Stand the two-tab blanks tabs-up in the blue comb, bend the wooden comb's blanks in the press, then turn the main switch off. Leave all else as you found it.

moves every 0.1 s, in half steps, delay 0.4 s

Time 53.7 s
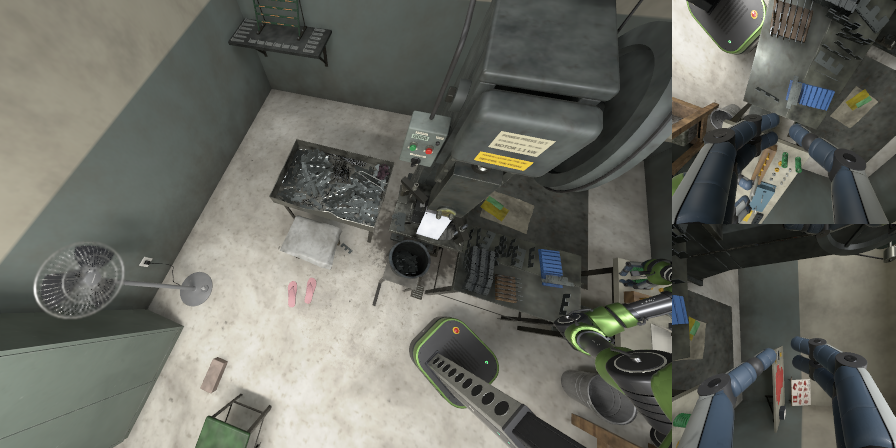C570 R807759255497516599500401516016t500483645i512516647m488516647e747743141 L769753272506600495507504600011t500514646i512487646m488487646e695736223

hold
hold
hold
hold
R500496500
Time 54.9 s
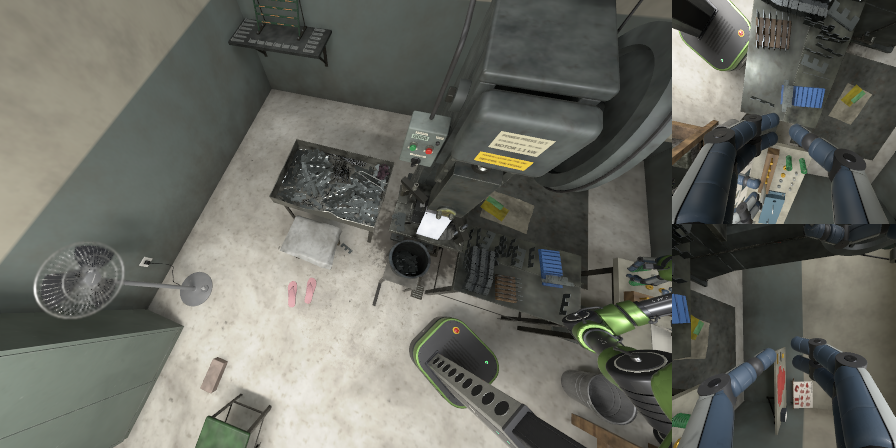C570 R807758257496518598499402518016t500483645i512516647m488516647e749742143 L771749275500600500519500598011t500514646i512487646m488487646e699734225

R498514498e504514502 L498514500e504512502
R498522498e504524502 L498522498e504522502
R498532498e504532502 L498532498e504532502
R498540500e504542502 L498540498e504540502
R498550500e504548502 L498550498e504548502
R498558500e502552502 L498560500e502554500
R498564498e502554502 L498564500e500556500
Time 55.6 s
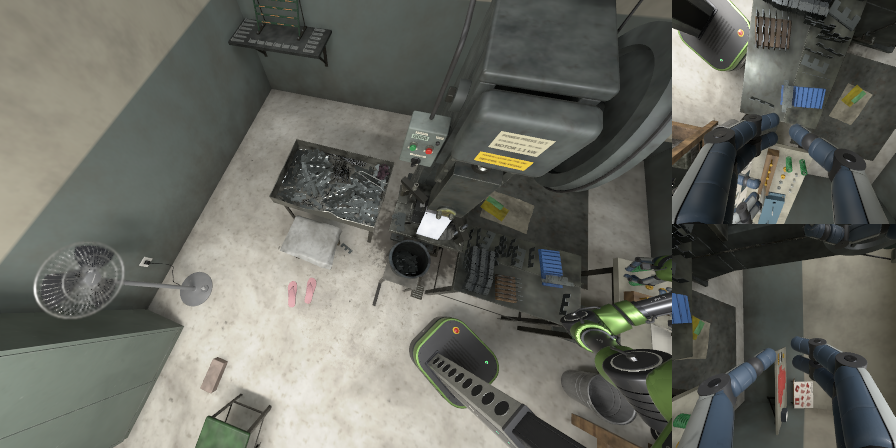C570 R807761257496518598499402518016t500483645i512516647m488516647e749744143 L771751275500600500519500598011t500514646i512487646m488487646e699736225

R498564498e502554502 L498564500e500556500
R498558498e502554502 L498558498e502554500
R498554498e502554502 L498554498e504554502
R498554498e502554502 L498552498e504554502
R498554498e502554502 L498554498e504554502
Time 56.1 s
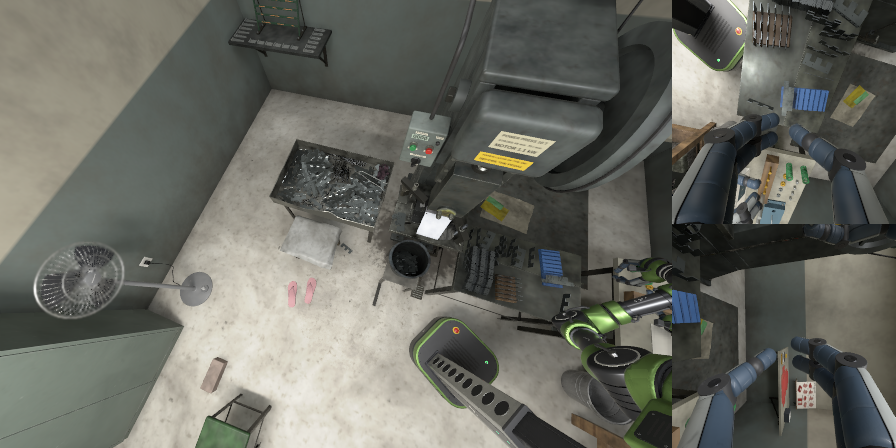C570 R807772257496518598499402518016t500483645i512516647m488516647e749753143 L771763275500600500519500598011t500514646i512487646m488487646e699746225

R498552500e504554502 L498552500e504552502
R498554500e504554502 L498554500e504554502
R498552500e504554502 L498552500e504554502
R498556500e502556502 L498556498e504554502
R498554498e502556502 L498554498e504554502
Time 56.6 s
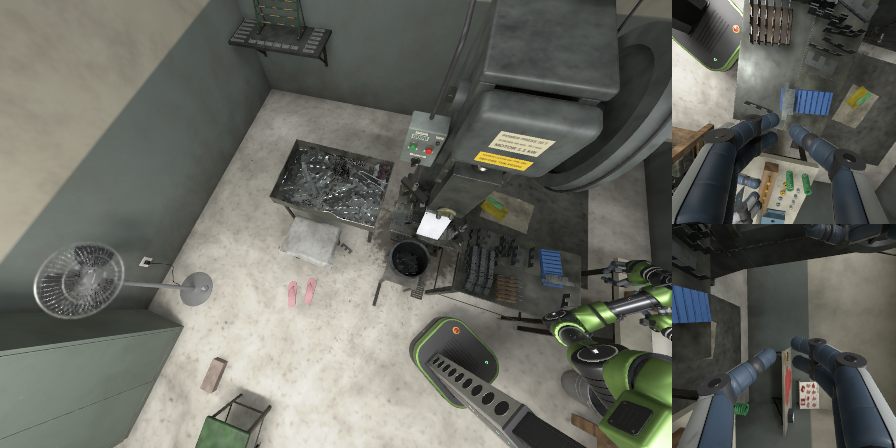C570 R807784256496518598499402518016t500483645i512516647m488516647e749764143 L771774275500600500519500598011t500514646i512487646m488487646e699757225

R498556498e502556502 L498556498e502556500
R498554498e502556502 L498556498e502554502
R498554498e502554502 L498554500e504554502
R498552500e502554502 L498552500e504554502
R498554500e502554502 L498554500e502554502
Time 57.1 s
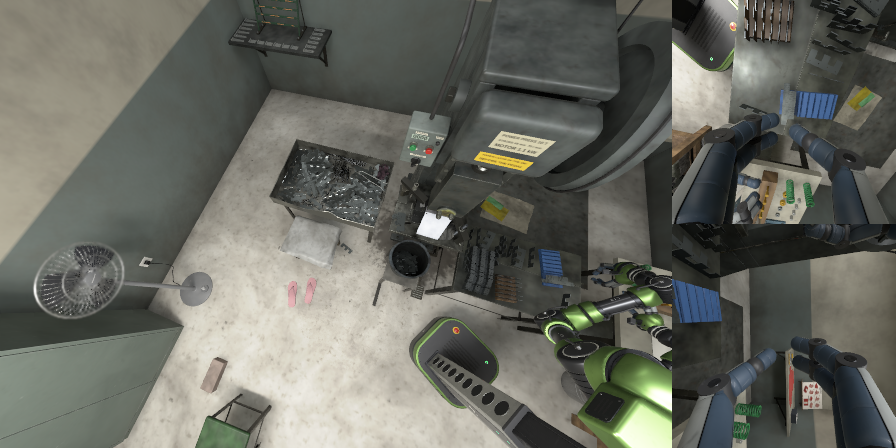C570 R807795257496518598499402518016t500483645i512516647m488516647e749776143 L771785275500600500519500598011t500514646i512487646m488487646e699768225

R498554500e502554502 L498554498e502554502
R498554500e502554502 L498554498e502554502
R498554498e502554502 L498556498e502554500
R498552498e502554502 L498554500e504554502
R498554498e502554502 L498554500e502554502
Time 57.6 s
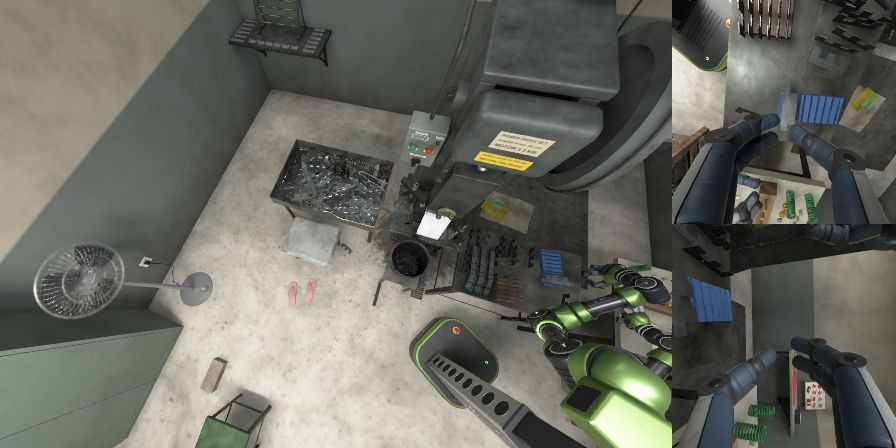C570 R807806257496518598499402518016t500483645i512516647m488516647e749787143 L771796275500600500519500598011t500514646i512487646m488487646e699779225

R498552498e502554502 L498552500e504554502
R498554500e502554502 L498552498e504554502
R498552500e502554502 L498552498e504554502
R498554500e502554502 L498554498e502554500
R498552500e502554502 L498554500e502554502
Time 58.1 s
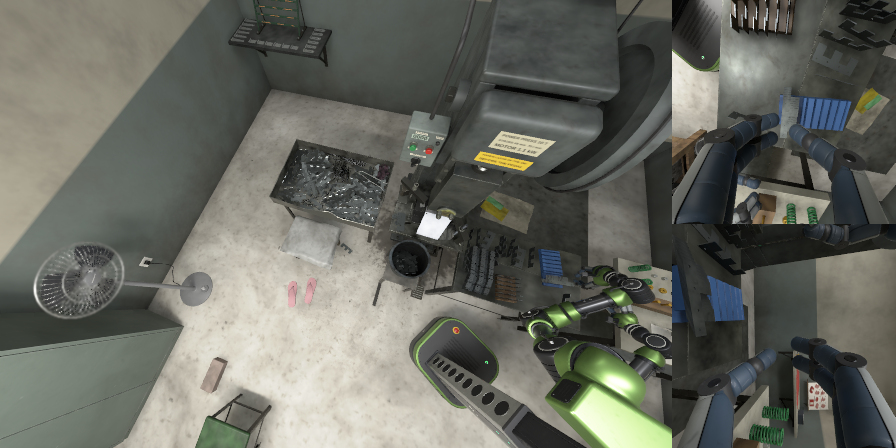C570 R807817257496518598499402518016t500483645i512516647m488516647e749798143 L771808275500600500519500598011t500514646i512487646m488487646e699791225

R498554498e502554502 L498554500e502554502
R498554498e502554502 L498554500e502554502
R498554498e502554502 L498554500e502554502
R498554500e502554502 L498554498e502554502
R498552500e504554502 L498552498e504554502
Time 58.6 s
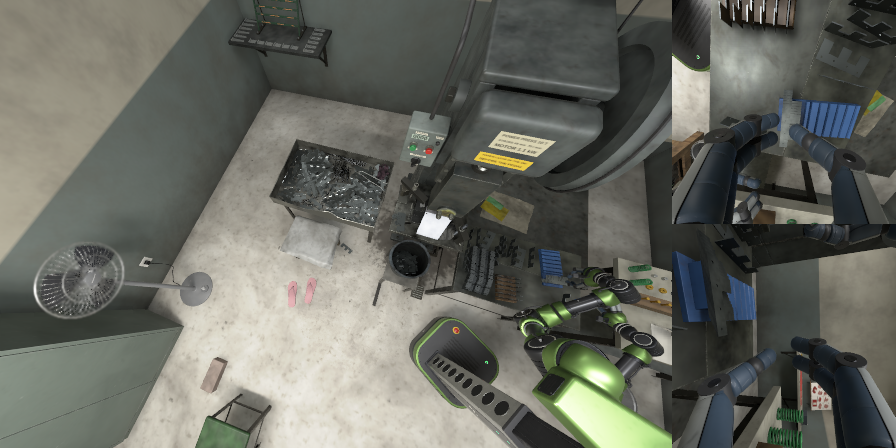C570 R807828257496518598499402518016t500483645i512516647m488516647e749809143 L771819275500600500519500598011t500514646i512487646m488487646e699802225

R498548500e504554502 L498548498e506552502
R498542498e504554502 L498542500e508550505
R498532498e504544502 L498532500e508542503
R500522498e504530502 L498522500e506528502
R500512500 L498512498
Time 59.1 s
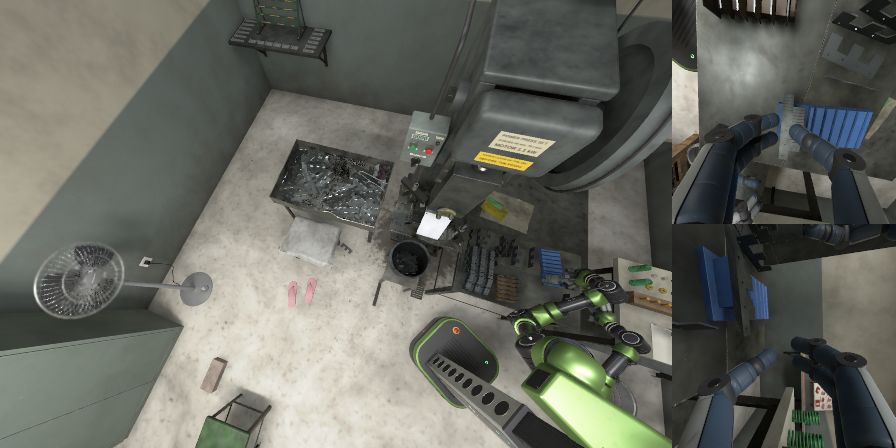C570 R807839257496518598499402518016t500483645i512516647m488516647e749820143 L771830275500600500519500598011t500514646i512487646m488487646e699813225

hold
hold
L498502500
hold
hold
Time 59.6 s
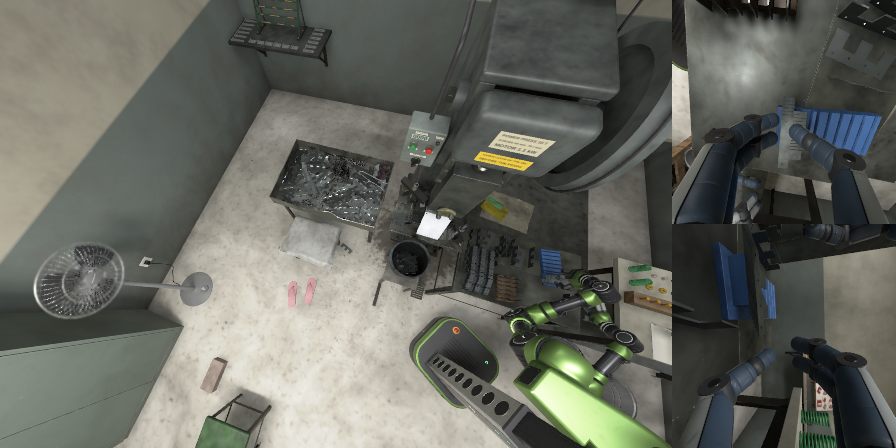C570 R807845257496518598499402518016t500483645i512516647m488516647e749828143 L771835275500600500519500598011t500514646i512487646m488487646e700821225

hold
R497520510 L496520498
R497540520 L496542496500498500500
R496554532 L494560496
R495554536 L496562496502498500500
R495538538500500502500 L502556496
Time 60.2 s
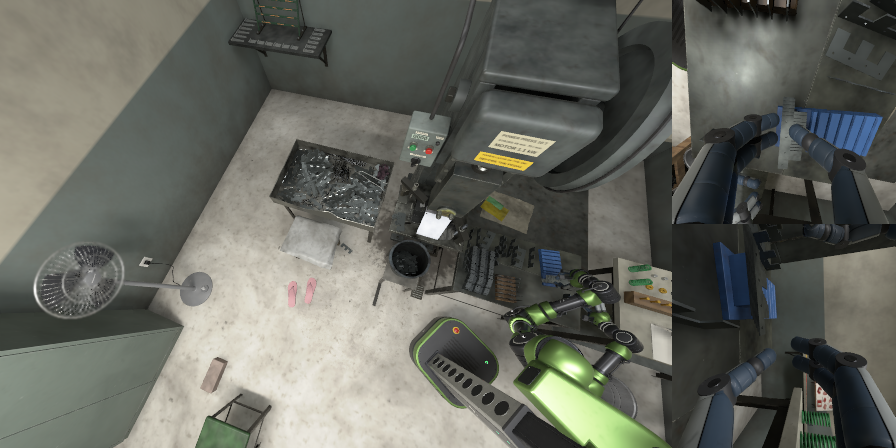C570 R807845257496518598499402518016t500483645i512516647m488516647e749828143 L771836275500600500519500598011t500514646i512487646m488487646e699821225

R495524536 L506548496
R498508534 L508538497
R498502532500500500500 L504534498
R496500522 L502524498
hold
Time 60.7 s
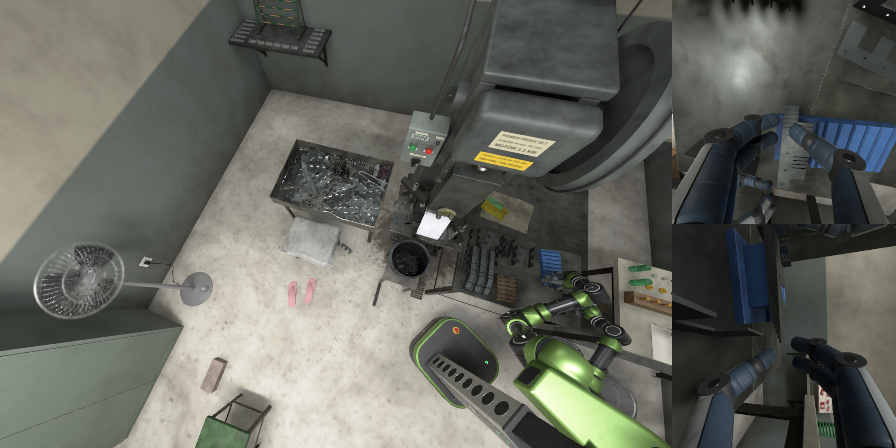C570 R807854263496518598500402518016t500483645i512516647m488516647e751827146 L771847275500600500518500598011t500514646i512487646m488487646e696823223

L508504497
L518500495
L531500492
L535500492t500501500
L527500494
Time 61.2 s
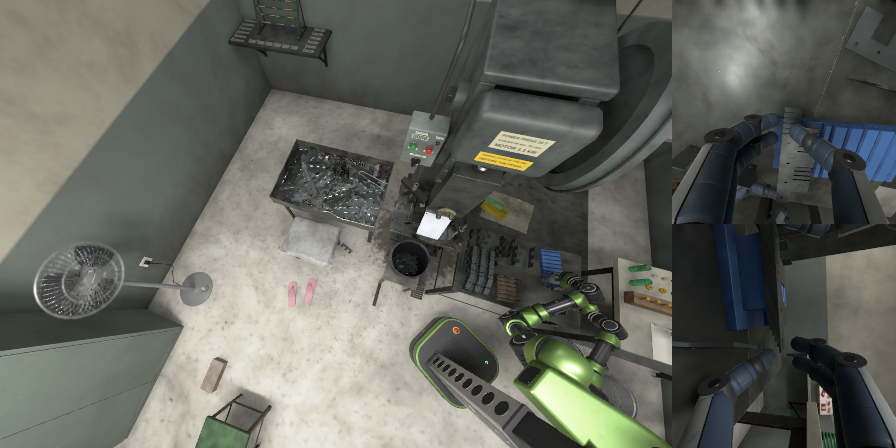C570 R806855268496518598500402518016t500483645i512516647m488516647e753825150 L772852274500600500518500598011t500514646i512487646m488487646e695824222

L512496497
L498482500
L488466501
L488464501
L490472501
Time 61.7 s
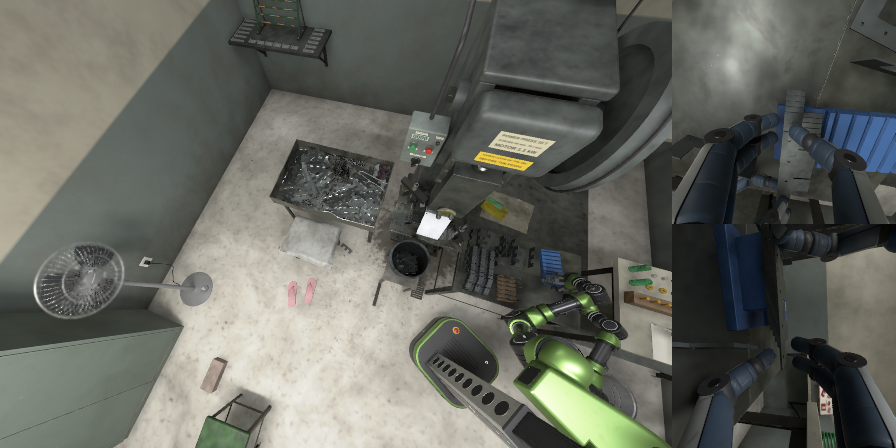C570 R807855268496518598500402518016t500483645i512516647m488516647e753825150 L778852273500600500518500598011t500514645i512487646m488487646e699822223

hold
hold
L498496500
hold
hold
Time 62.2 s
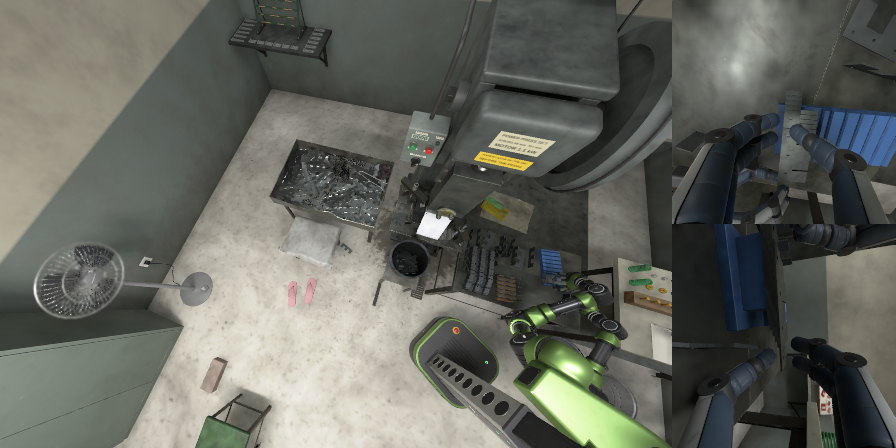C570 R806855268496518598500402518016t500483645i512516647m488516647e753825150 L776847274500600500518500598011t500515645i512487646m488487646e699822223

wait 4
L498498498
hold
hold
R498498500t500505500i500495500m500495500 L498486504490502497500t500504500i500495500m500495500
R498498500500498498500 L495476510480504495500
Ri500495500m500495500 L495464518471506490500i500496500m500496500
R498498500t500505500i500494500m500494500 L495460520467506490500
Rt500505500i500494500m500494500 L495458520463508487500t500501500
Rt500505500i500494500m500494500 L495456520461508487500
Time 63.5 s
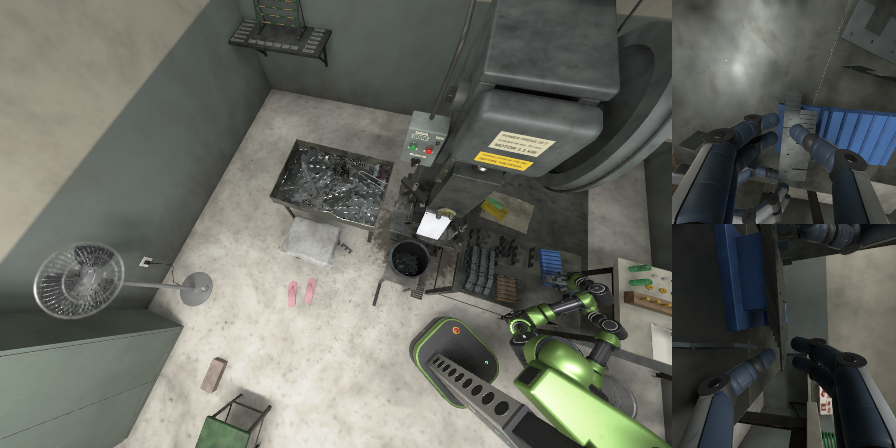C570 R806855268496518598500402518015t500483645i512515647m488515647e753825150 L776846274500600499518501598013t500516645i512486647m488486647e699821223

Rt500505500i500495500m500495500 L495456520461508487500
R498496498502500500500t500510495i500492496m500492496 L495454520461508487500
R498492498510500501500t500520488i500484491m500485491 L495454520461508487500
R498482498520500501500t500527482i500478487m500478487 L495456520461508487500
R498468500530500500500m500479488 L492458522463508487500
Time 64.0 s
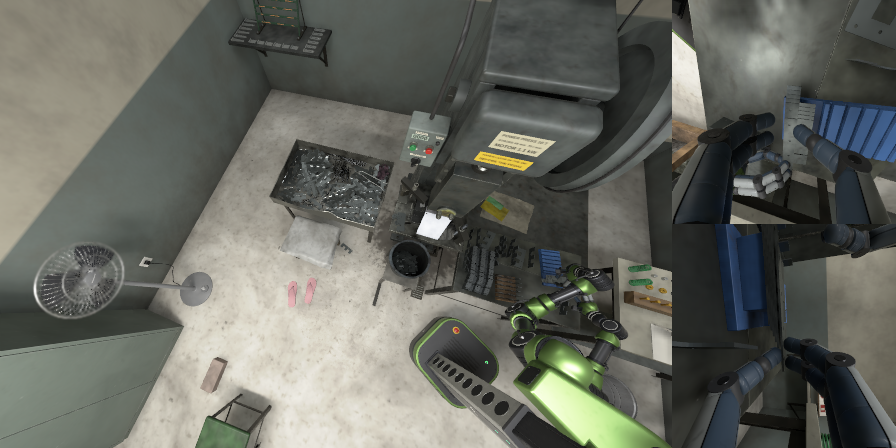C570 R806855268495518598499402518000t500490646i512508647m488507647e753825151 L776839277506597477523521595020t500519645i512482647m488482647e701818232

R496448500536500499500 L491460519463508487500
R492426501539496493500t500524485i500478488m500478488 L489462519463508487500
R484408501537492485500 L487464517461508487500
R478396504538488477500 L483468517461508487500
R473394506536486473500 L481470517461508485500
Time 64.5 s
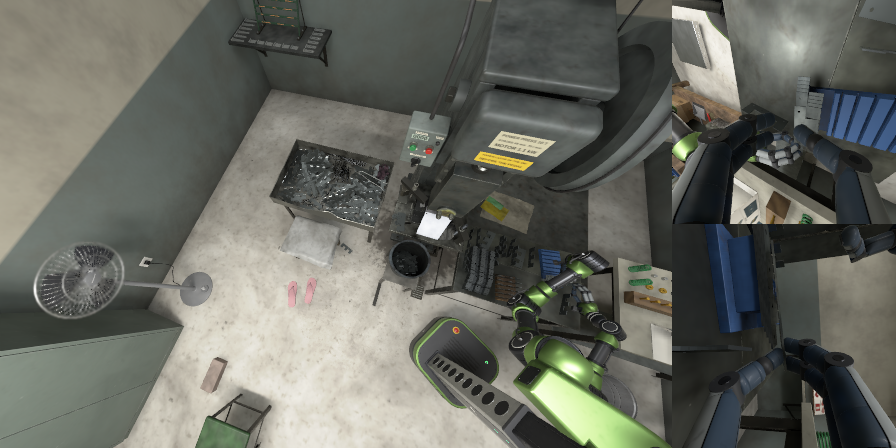C570 R806853268495510599500400510000t500494644i512506646m488506646e752826149 L775831280512586451531543585020t500519645i512482647m488482647e703812243

R470402506536486471500 L481472515461508485500
R467414508536486471500 L481474515461508485500
R465430508536486471500 L481474513461508487500
R463444509536486473500 L481474515463508487500
R461454509536486473500 L481474513463508487500
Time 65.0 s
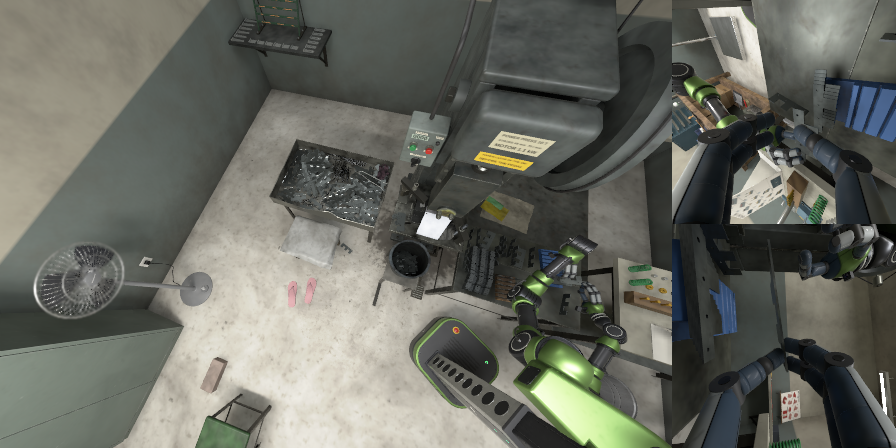C570 R803835269489485598489402484000t500494644i512506646m488506646e750827146 L773824283516569429540561569020t500519645i512482647m488482647e702806253

R461462509536486473500 L481474515463508487500
R461464509534486470500 L481476513461508487500
R461464509534486470500 L481474513463508487500
R461464509534486470500 L483476511463506489500
R461466509534488472500 L483476511467506490500
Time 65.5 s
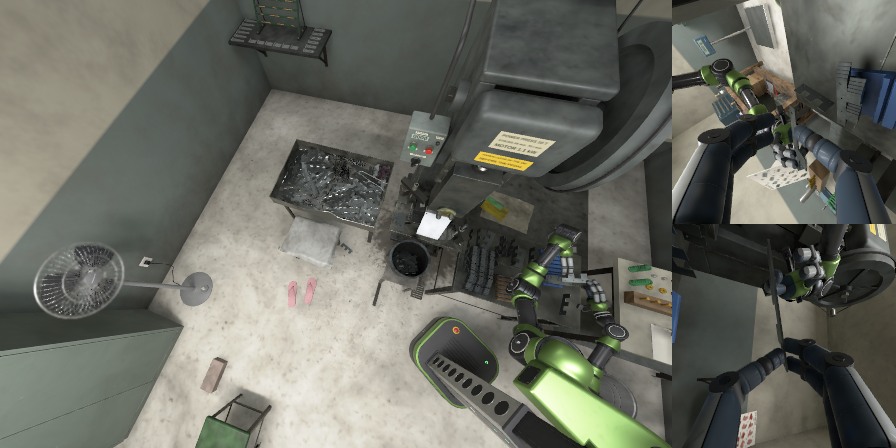C570 R796821271475466590473413459000t500494644i512506646m488506646e750827147 L769818286516546413549573548020t500519645i512482647m488482647e700801260

R465470508532488474500 L490484505476504492500
R471474506526490480500
R482482503517494485500
L498496498
hold
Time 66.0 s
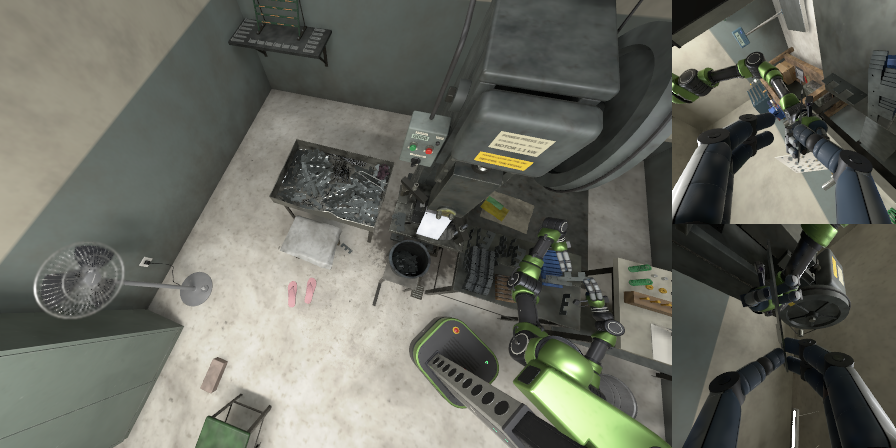C570 R788814273458452577463432437000t500494644i512506646m488506646e751826151 L766813289514521403557578525020t500519645i512482647m488482647e699795267

R498498498t500523486i500477487m500477487
hold
hold
R498498498
hold
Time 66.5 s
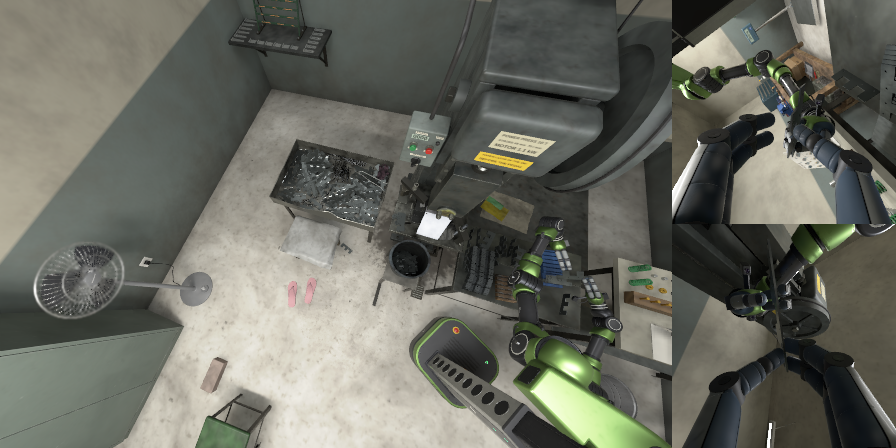C570 R784810274450448569459443428000t500494644i512506646m488506646e752824154 L765812289514515402559578520020t500519645i512482647m488482647e699794268

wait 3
R498496496 L500498494
hold
hold
R500498496 L498498496
hold
hold
L499504490512492499500t500495500i500505500m500505500
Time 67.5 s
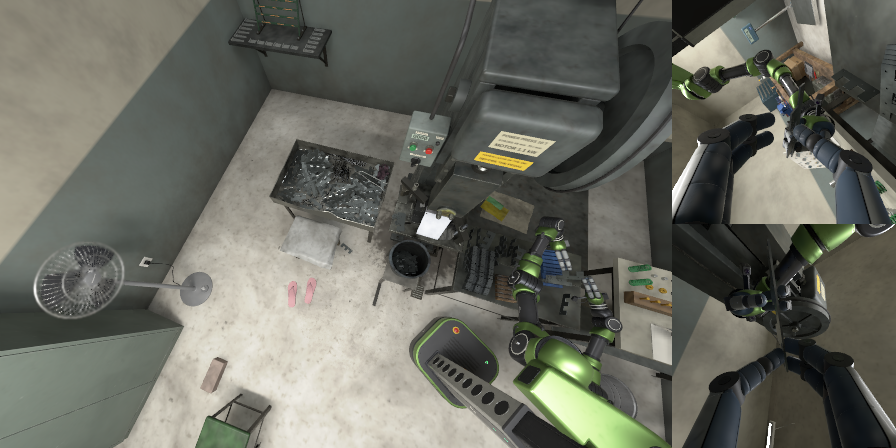C570 R784810274450448569459443428000t500494644i512506646m488506646e752824154 L765812289514515402559578520020t500519645i512482647m488482647e699794268

L499508480524482498500
L500512472532476498500t500495500i500505500m500505500
L500510470534474498500t500495500i500505500m500505500
L500506478524480498500t500495500i500505500m500505500
Lt500495500i500505500m500505500
Rt500522487i500477486 L500500494t500495500i500505500m500505500
Lt500495500i500505500m500505500
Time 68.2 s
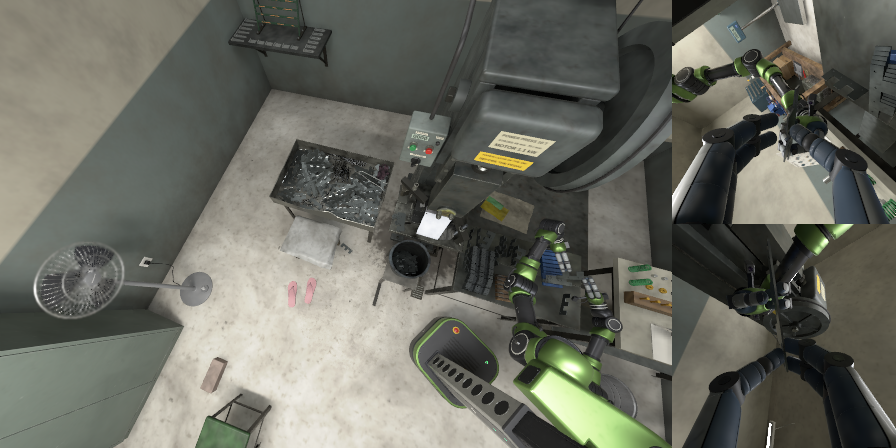C570 R784810274450448569459443428000t500494644i512506646m488506646e752824154 L765813287521525405558575532012t500515646i512486647m488486647e696801264

Lt500495498i500504499m500503499
Lt500485491i500511494m500511494
Lt500476484i500519489m500519489
Lt500474483i500521488m500521488
hold
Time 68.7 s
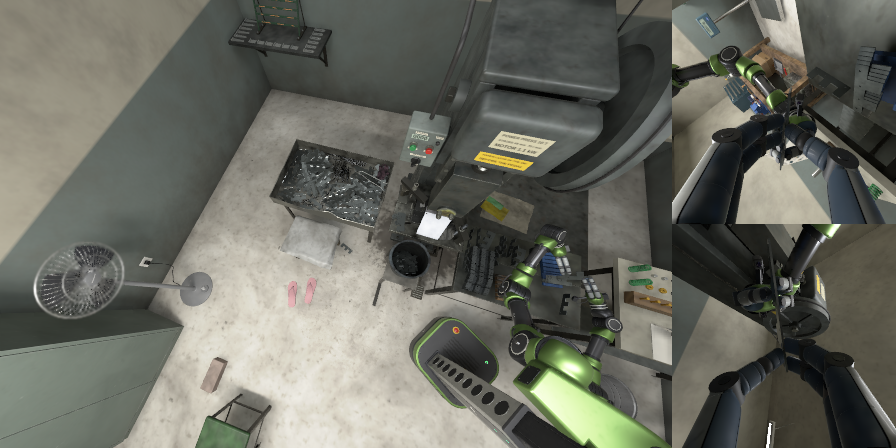C570 R784810274450448569459444428000t500494644i512506646m488506646e752824154 L766815285529534411555570545000t500509646i512492647m488492647e693808258

Lt500476485
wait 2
R500496498t500512494i500488494m500488494 L498496498
Rt500501500i500499500m500499500 L498494498
Rt500499500i500501500m500501500
R500498494t500498500i500502500m500503500 L500496500502500500500
R509508483496502504500t500497499i500503499m500503499 L501494514506500502500
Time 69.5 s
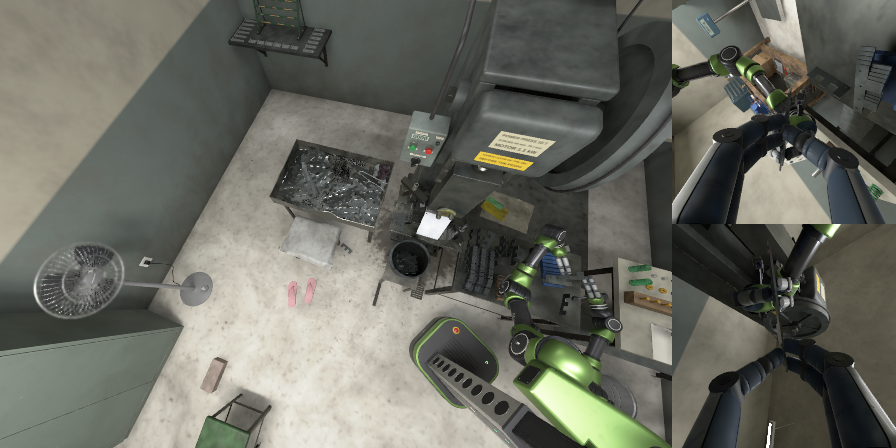C570 R784810274450448569459444428000t500493644i512506646m488506646e752824154 L766815285529534411555570545000t500506644i512493646m488494646e693808258

R520520471489504507500t500493500i500508499m500508499 L504494532512498505500
R528528468477508514500t500491501m500507500 L513506543521494510500
R532532470468510520500 L525524548531492514500
R532534472462514523500t500498501i500503501 L533538546539490517500
R532534474458516523500i500501501 L539546547543490517500
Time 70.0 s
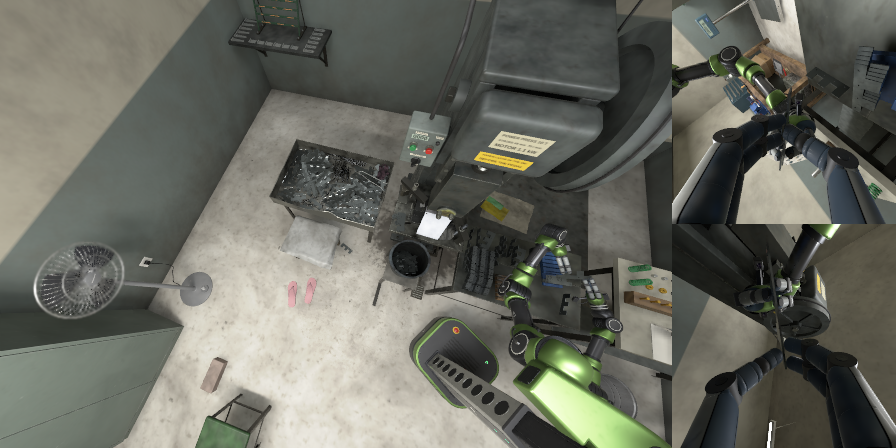C570 R785811273451449570459442429003t500490644i512509646m488509646e752824153 L766814286529536411555570546000t500506644i512494646m488494646e693807259

R532536476456516525500 L541548547545490519500
R532536476456516525500 L541548547545490519500
R532536476458516525500 L541550547545490519500
R532536478458516525500 L541550547545490517500
R532538478458516525500 L541550547545490517500
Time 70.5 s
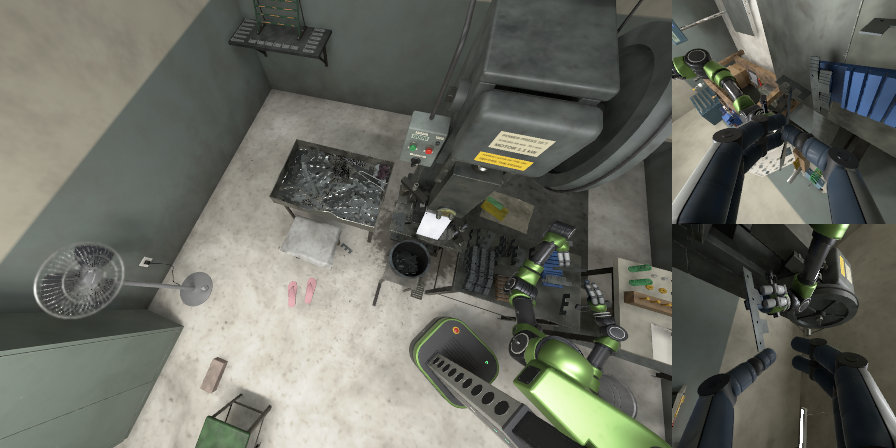C570 R791818268463461584464423448016t500483645i512516647m488516646e749828146 L771821296529557423545563564000t500506644i512493646m488494646e697802261

R532542478456516525500 L539550547545488519500
R530556478456516525500 L541550545545488519500
R528574480456516525500 L541550545547488519500
R525596482456516525500 L539556543545490517500
R525612484458516525500 L533560541543490517500
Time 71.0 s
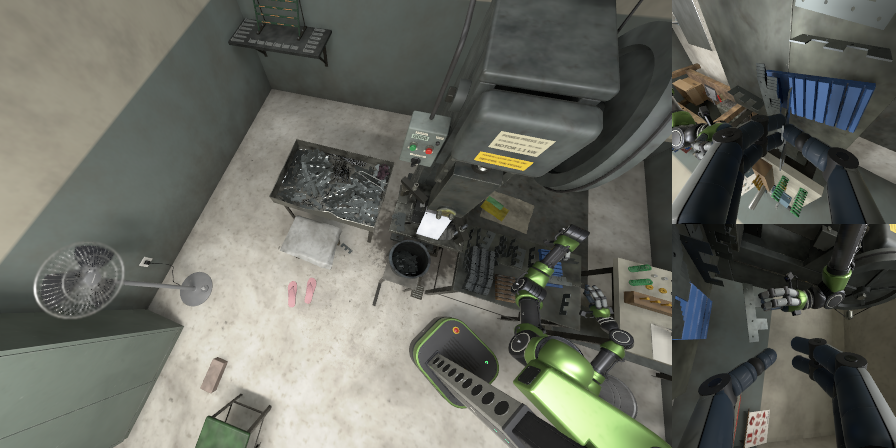C570 R798826264478483596475406477016t500483645i512516647m488516646e748829143 L780832307524580446533546583000t500506644i512494646m488494646e704799260

R521612485462514521500 L523562536537492515500
R517596487469512518500 L514556527531494512500
R511564491477506512500 L505540516
L502522506512498503500
hold
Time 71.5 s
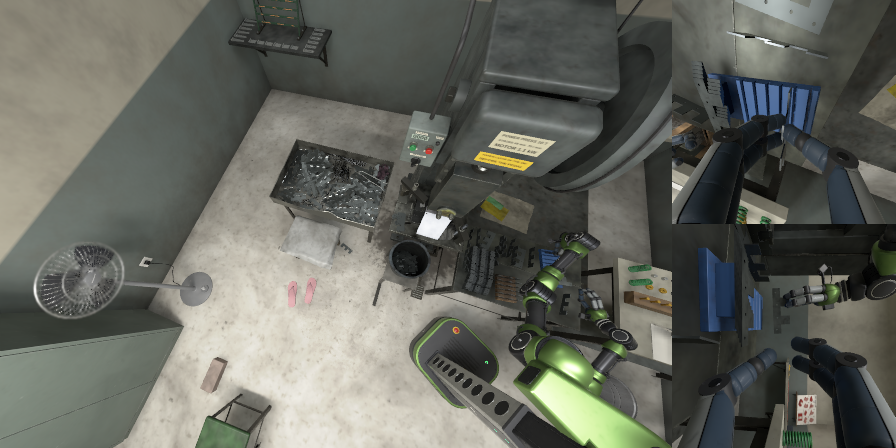C570 R804844261489509599491401508016t500483645i512516647m488516646e749828143 L787843317516595473522523595000t500506644i512494646m488494646e711796257

R498502498 Lt500477486i500521488m500521488
hold
hold
hold
hold
